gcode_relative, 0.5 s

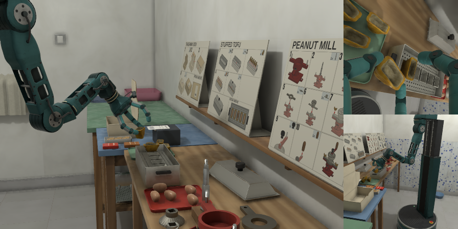R 537 -77 938, 31 -68 -66, -65 -66 37, 61, tips 0 -38 152, 33 19 152, -34 20 152. Base. Camera -483 -1101 1259, 75 64 -19, 65 -76 0

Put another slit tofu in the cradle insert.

G91 G1 X-19.8 Y-39.8 Z10.9 A-0.3 B0.0 C-19.8 S57.3
